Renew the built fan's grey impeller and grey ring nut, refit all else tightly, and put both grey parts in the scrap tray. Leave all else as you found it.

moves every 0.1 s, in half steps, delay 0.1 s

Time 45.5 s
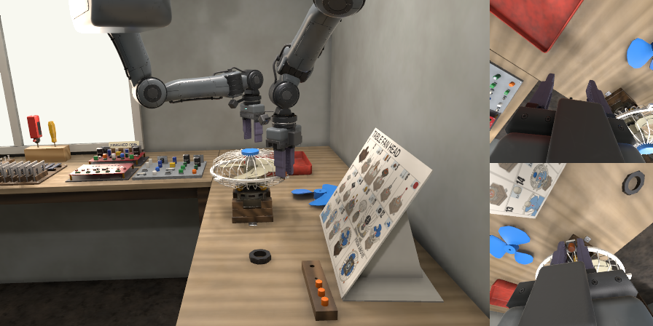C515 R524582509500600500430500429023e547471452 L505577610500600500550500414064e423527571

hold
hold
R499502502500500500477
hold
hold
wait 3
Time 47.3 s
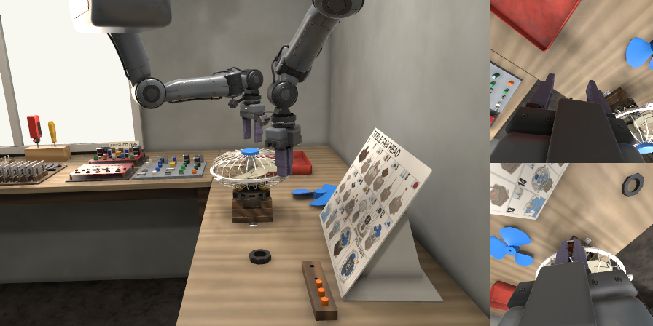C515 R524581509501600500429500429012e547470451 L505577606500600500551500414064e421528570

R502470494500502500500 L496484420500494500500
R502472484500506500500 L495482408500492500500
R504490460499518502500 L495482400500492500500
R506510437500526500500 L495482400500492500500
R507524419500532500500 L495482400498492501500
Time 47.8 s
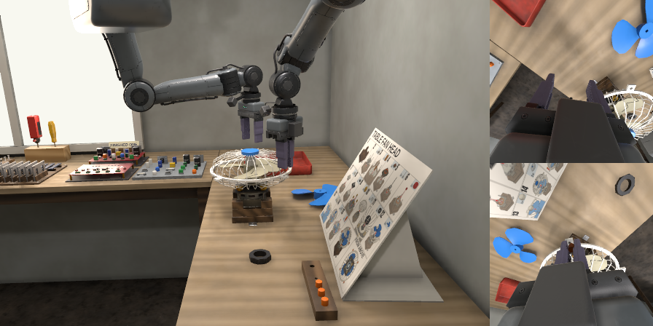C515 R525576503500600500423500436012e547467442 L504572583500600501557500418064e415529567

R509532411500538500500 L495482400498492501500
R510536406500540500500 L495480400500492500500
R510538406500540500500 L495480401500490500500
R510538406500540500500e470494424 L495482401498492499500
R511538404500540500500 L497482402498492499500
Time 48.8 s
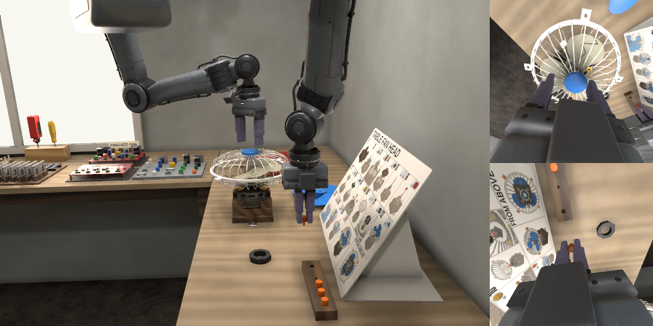C515 R531595452499600500400499505012e530466403 L502564534500600500568500427064e419529563

R509536418501534498500 L501522490
R506534431500528500500 L499524498
R505532448500522500500 L500522500
R504526468500514500500 L500516500
R502520486500506500500 L500508500
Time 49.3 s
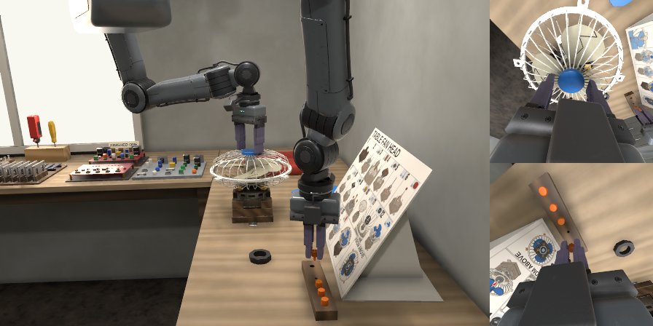C515 R533605433500600500405500532012e526468399 L502570532500600500569500427064e418529562

R501514496500502500500 L500504500
R498508499
R498504499 L500500500
hold
hold
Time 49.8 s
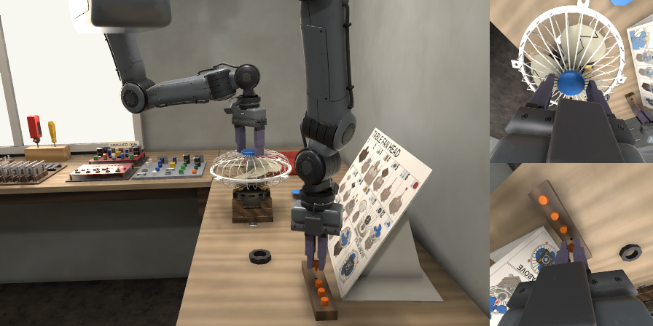C515 R533607432500600500406500534012e526469400 L502570532500600500569500427064e418529562

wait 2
R500502500
R500506500
R500510500
R500512500
R500512500
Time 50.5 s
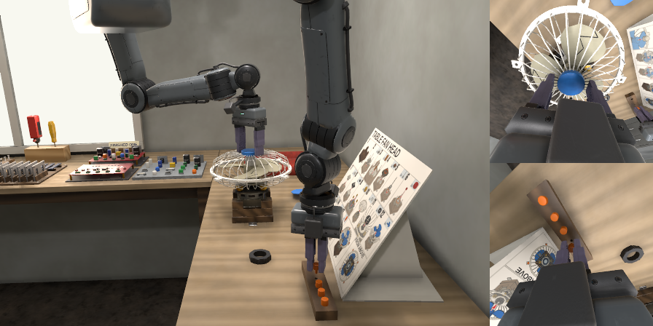C515 R533609432500600500406500534012e526470401 L502570532500600500569500427064e418529562

R500510500
R501510498e506504510
R501510498
R499508502
R498510501
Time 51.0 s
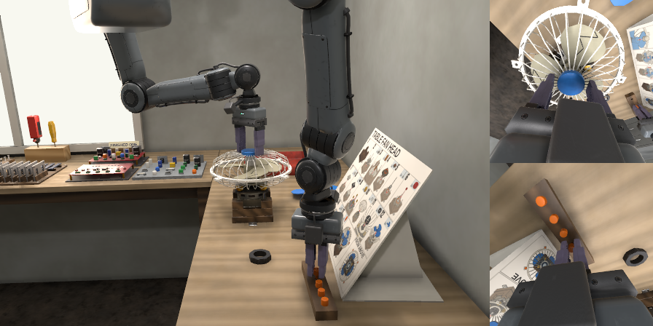C515 R533612432500600500406500534012e527472403 L502570532500600500569500427064e418528562

R500510500
R500510500
R500506500
hold
hold
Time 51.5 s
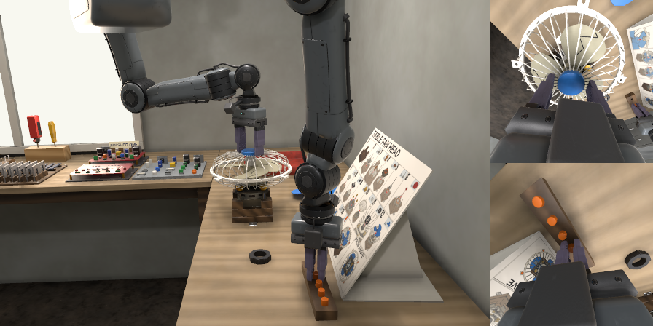C515 R533614432500600500406500534012e528474404 L502570532500600500569500427064e418529562

R500500500501500498510 L500500500500500500460
R500500500501500498508 L500500500500500500460
R500500500500500500500 L500500500500500500460
hold
L500500500500500500460
L500500500500500500490
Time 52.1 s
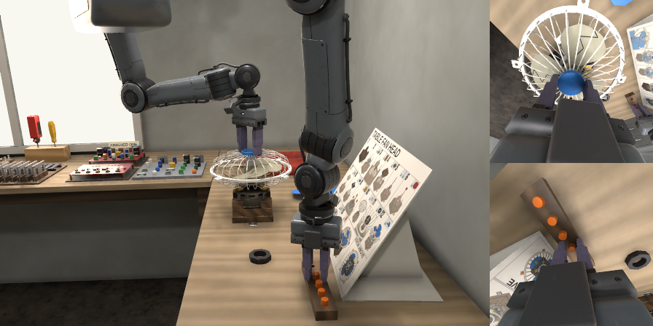C515 R533614432500600500406500534021e527474404 L502570532500600500569500427050e418529562

L500498500500500500490
R500492500 L500488500500500500490
R499480502500502500500 L500476500
R497472510500512500500 L502466501
R495468519500524500521 L499460502
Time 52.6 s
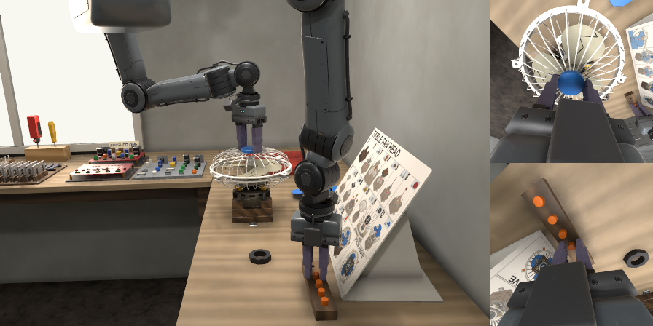C515 R533611432500600500407500536020e527471402 L501567532500600500569500427050e419528563

R487470540500546500500 L499460512
R483472556500568500500 L495466526
R480476567500580500500 L489476551
R480478569500582500500 L485484575
R480482561500574500500e511512520 L480490592
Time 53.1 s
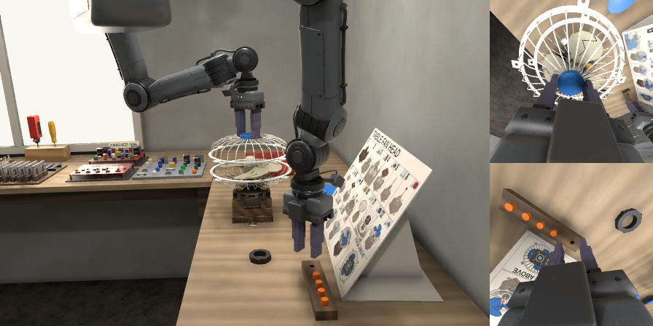C515 R529603445501600500440500580041e527471402 L500558540500600500569500427050e417529567

R485486550500562500500 L479494602
R491490535500544500500 L478500606
R492494521499528502500 L478504608
R497496512500516500500 L476514607
R500498508500508500500 L478524606
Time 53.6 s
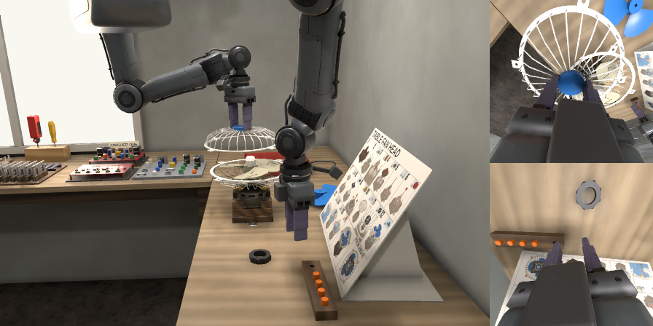C515 R525600456500600500480500598041e529473406 L494558568500600499569500427050e407529571

L479532602
L481540596
L485564573
L490590545
L496604524
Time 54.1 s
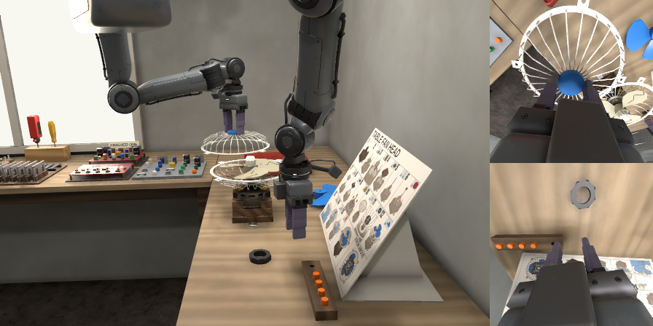C515 R525600457500600500482500598041e529474406 L488571593500600500569500427050e403530567

L499602512
L500588506
L501570504
L502552501
L502538501
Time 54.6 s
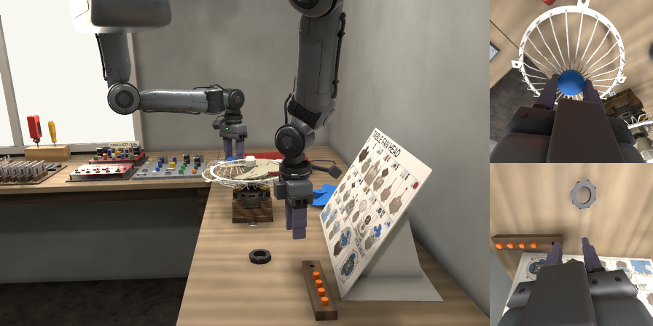C515 R525600457500600500482500598041e529474406 L488595596500600500569500427050e406530561

L501536498
L500538500
L500534500
L500526500
L500518500
